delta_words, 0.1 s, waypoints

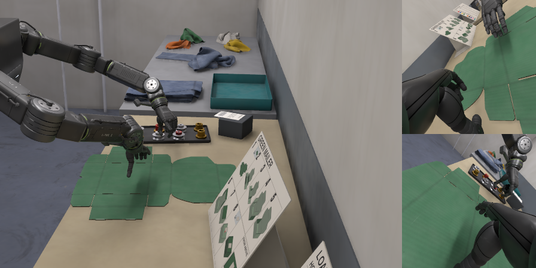R -211 723 1562, 0 100 1, 11 -1 99, 81, tips 13 -31 89, 18 110 90, 3 111 91, -11 111 88, -26 106 69. L -123 710 1824, 7 99 -12, -52 14 84, 33, tips 13 -7 93, 13 -68 92, 5 -37 63, -8 -33 56, -18 -33 50. Base. Camera 787, 1 36 93, 100 -2 0

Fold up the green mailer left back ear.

R right 0 tipaway 0t500500500i500499501m500499500r500499500l500500500 L right 0 tipaway 0 close 2t500497498i500500500m500500501r500500500l500500500 B500499500
